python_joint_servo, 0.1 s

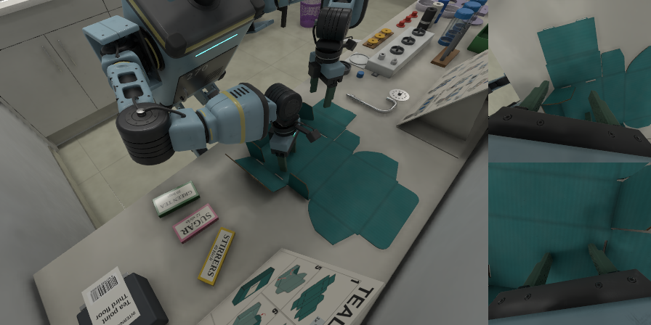R joints 130 24 -99 100 -96 77 -122, 541 -59 16, 17 6 -98, 33 -94 0, 70. L joints 147 36 -104 111 -78 81 -45, 494 141 106, 8 -2 -100, 89 -46 8, 77. Torso joints 265. Base. Camera 773 -435 595, -45 38 -81, 70 71 -5
right.servo_j([2.262, 0.415, -1.720, 1.742, -1.679, 1.346, -2.134])
right.gripper.move(0.070)
left.servo_j([2.574, 0.636, -1.816, 1.935, -1.355, 1.411, -0.791])
left.gripper.move(0.077)
torso.move(0.265)
base.move(0.000, 0.000, 0.000)

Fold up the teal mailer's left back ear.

right.servo_j([2.243, 0.406, -1.738, 1.731, -1.697, 1.332, -2.131])
left.servo_j([2.513, 0.603, -1.785, 1.779, -1.351, 1.441, -1.227])
left.gripper.move(0.086)
